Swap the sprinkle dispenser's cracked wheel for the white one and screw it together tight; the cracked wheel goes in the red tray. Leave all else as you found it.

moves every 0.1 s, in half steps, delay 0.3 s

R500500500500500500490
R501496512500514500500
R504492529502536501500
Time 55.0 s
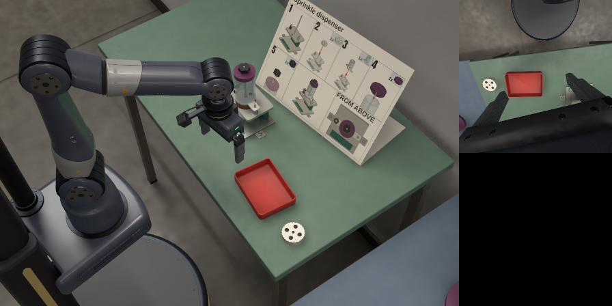C553 R480786469501600499433501574110e401702457

R507486545502558501500
R511482561499578502500
R513480570499590502500
R514478575500594500500
R513478572500592500500
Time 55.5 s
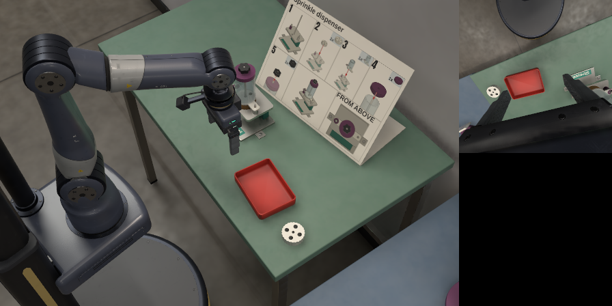C553 R482783478500600499468501595100e404702458

R512478574500594500500
R513480572500594500500
R513480570502592501500
R514478573502596501500
R514478575500596500500
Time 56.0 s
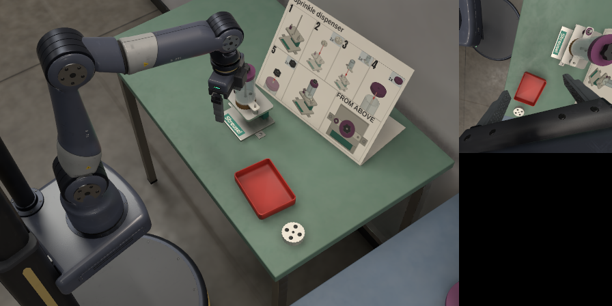C553 R485778497500600499546501589100e410703463

R512480574500594500500
R513480572500594500500
R513480568500588500500
R511482562500580500500
R508484548500566500500
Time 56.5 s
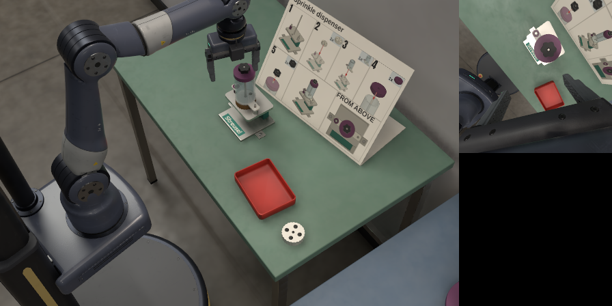C553 R489772517500600500598500520100e418706471

R507488536500550500500
R503492521501530498500
R501496507501512498500
hold
hold
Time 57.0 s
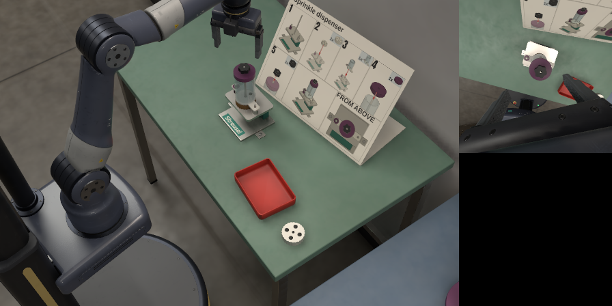C553 R491768531500600500591500458100e425710480

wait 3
R499498497
hold
hold
R499502497500502500460
R504516495500502500460
R512532493500502500460
R515548492499502502460
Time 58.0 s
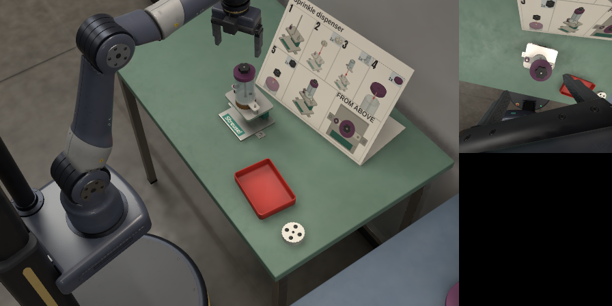C553 R492768532500600500590500455100e425710480

R515554492500502500466
R509548495
R504538497
R501530498
R499524497
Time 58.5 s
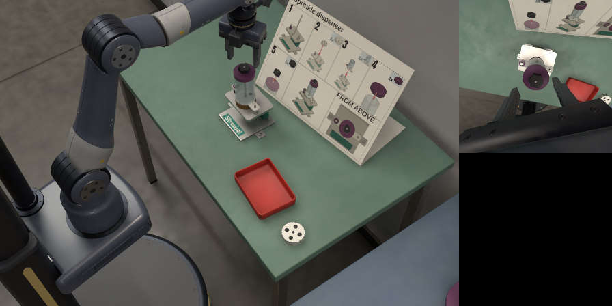C553 R495780530500600500589500454053e428712481

R496514498
hold
hold
hold
R501498498502500501460
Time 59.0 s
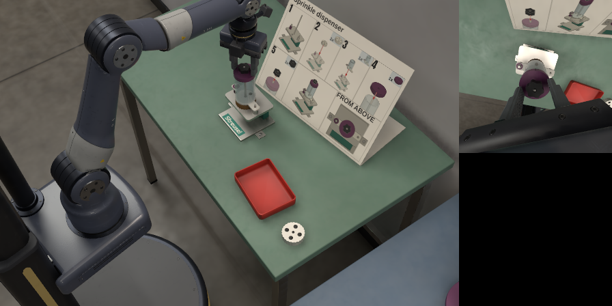C553 R495786530500600500589500454046e429712481

R501498498502500501460
R499500497500500500460
R499500497500500500465
hold
hold
R501500498500494500500
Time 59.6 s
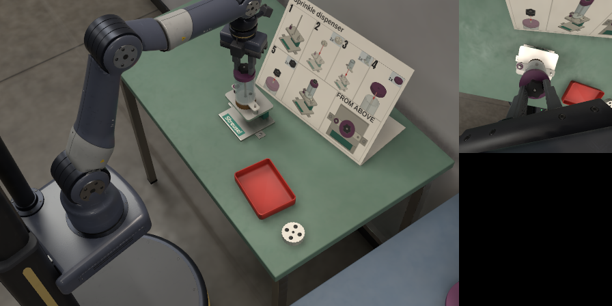C553 R495786530500600500589501454028e429712481

R501500498500456500500
R501498498500414500500
R501498498500398500500
R501498498501398498500
R499498497501394498500
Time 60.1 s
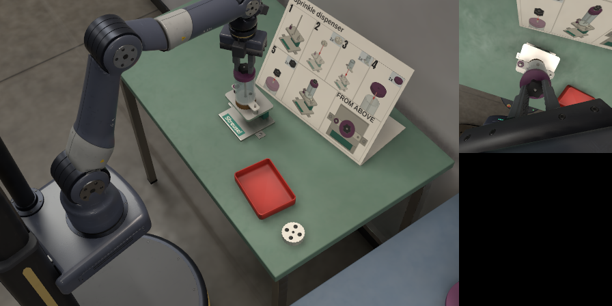C553 R495786530500600500597501476026e429712481

R499498497503394499500
R499498497503394499500
R499498497503394499500
R499498497502396501500
R499498497502394501500
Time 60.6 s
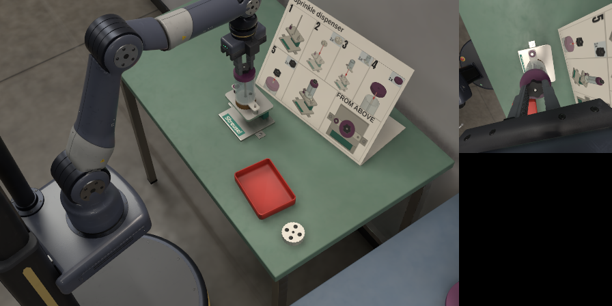C553 R495786530500600499573501568026e429712482

R499498497502394501500
R499498497502396501500
R499498497504396502500
R498500495504396502500
R498500495504396502500
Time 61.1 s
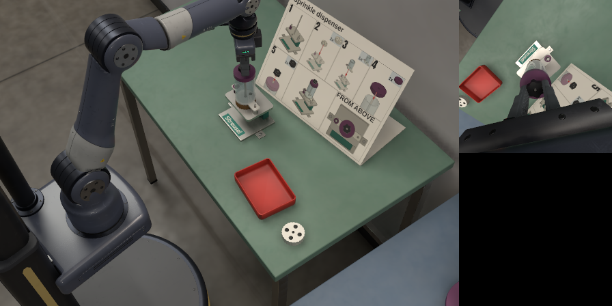C553 R495786531501600499481501598026e429712482

R498498495502394501500
R500498496502396501500
R500498496502394501500
R500498496502396501500
R500498496501394503500
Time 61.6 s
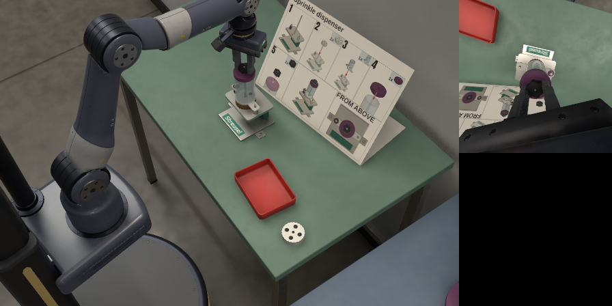C553 R495786531501600499404501527026e428712482

R500498496501396503500
R500498496501396503500
R500498496501396503500
R500498496501394503500
R500498496501394503500
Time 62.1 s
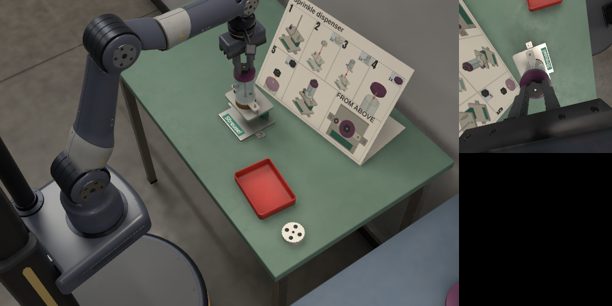C553 R495786531501600500425501434026e428712481

R502498496501396503500
R502498496501396503500
R502498496502402501500
R502498496502438501500
hold
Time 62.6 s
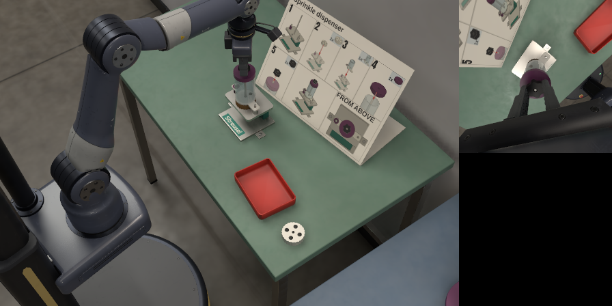C553 R495786531500600500515500401026e428712481

hold
hold
R501498498500500500500
hold
hold
hold
R501498498500500500500
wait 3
R501498498500502500515
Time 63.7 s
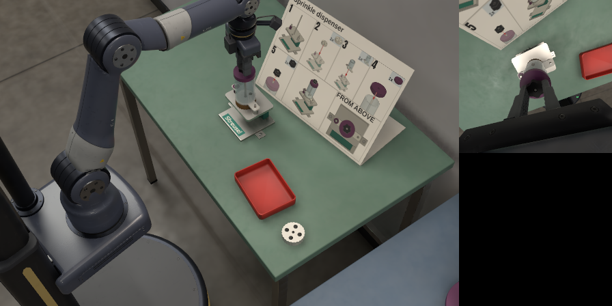C553 R495785531500600500542500409026e428712481

hold
hold
R498500499
R498500499500510500500
R499500497500550500500
R499498497499588502500
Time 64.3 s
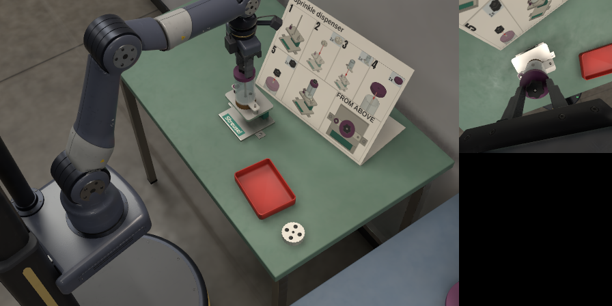C553 R495785530500600500542500409041e428712481

R499498497499604502500
R501500498500606500500
R501500498500604500500
R499498497500604500500
R499498497498604499500
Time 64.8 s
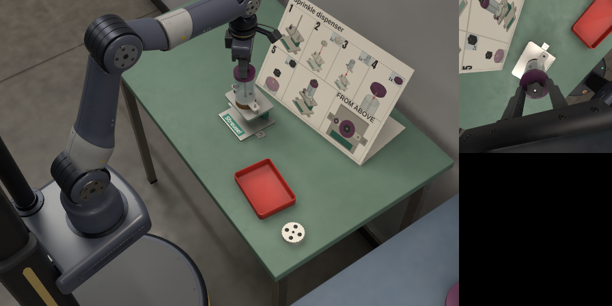C553 R495786530500600500477500403041e429712481

R498498499498606499500
R498498499500604500500
R499498497500606500500
R499500497499606502500
R500500500499604502500
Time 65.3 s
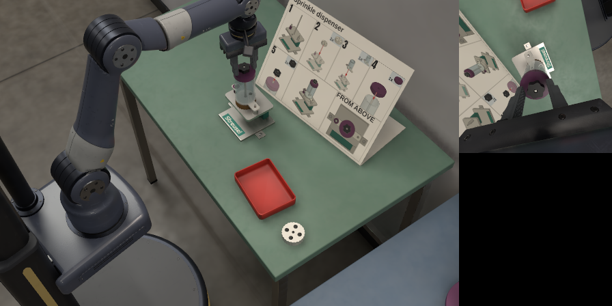C553 R495786530501600500406501467041e428712481

R500498500500606500500
R499498497500604500500
R499500497500604500500
R499500497500606500500
R498498499499606502500
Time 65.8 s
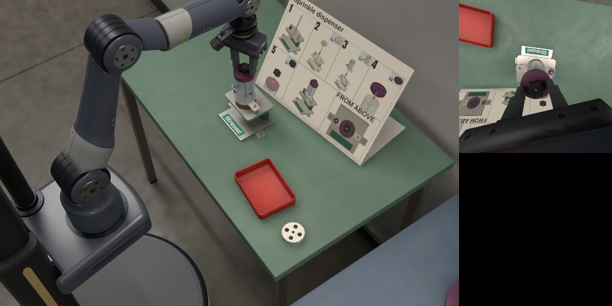C553 R495785530500600500422500562041e429712481

R498498499499606502500
R501500498498606499500
R499498497498604499500
R498498499500604500500
R498498499500606500500
